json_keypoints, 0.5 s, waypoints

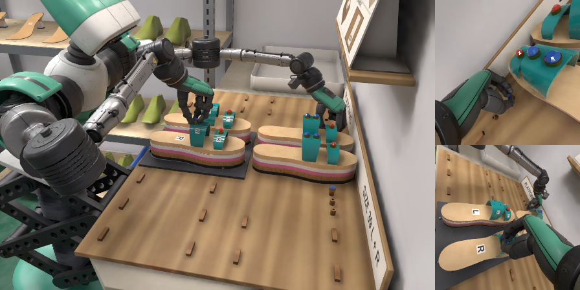R 423 1 141, 1 0 -100, 64 77 0, 7, tips 15 35 124, 24 55 125, 6 58 125, -10 43 56, -22 42 51. L 783 200 37, 5 -1 -100, -94 34 -5, 9, tips 15 -35 124, 23 -59 125, 6 -58 125, -10 -40 64, -21 -39 57. Base. Camera 666 -846 581, -18 84 -51, 98 21 0
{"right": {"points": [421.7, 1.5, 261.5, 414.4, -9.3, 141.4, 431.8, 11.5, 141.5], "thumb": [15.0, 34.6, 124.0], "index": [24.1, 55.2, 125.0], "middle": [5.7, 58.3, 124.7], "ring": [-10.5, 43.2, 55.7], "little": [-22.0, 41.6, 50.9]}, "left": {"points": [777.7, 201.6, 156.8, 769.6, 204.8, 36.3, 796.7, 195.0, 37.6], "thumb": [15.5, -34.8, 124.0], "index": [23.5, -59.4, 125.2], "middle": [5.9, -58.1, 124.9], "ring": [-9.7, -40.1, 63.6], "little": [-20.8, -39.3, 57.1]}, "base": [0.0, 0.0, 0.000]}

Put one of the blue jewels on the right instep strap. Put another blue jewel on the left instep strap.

{"right": {"points": [420.8, 1.2, 260.9, 412.2, -11.2, 140.8, 432.4, 12.8, 141.0], "thumb": [14.7, 32.2, 124.5], "index": [24.3, 57.8, 125.4], "middle": [5.7, 60.4, 124.8], "ring": [-10.7, 43.6, 55.4], "little": [-21.4, 40.8, 51.2]}, "left": {"points": [777.3, 201.6, 166.7, 773.4, 203.3, 46.4, 792.2, 196.5, 47.3], "thumb": [15.4, -40.8, 122.1], "index": [23.4, -56.3, 124.2], "middle": [5.8, -54.8, 123.6], "ring": [-9.6, -40.0, 58.9], "little": [-20.7, -39.3, 53.6]}, "base": [0.4, -0.2, 0.000]}
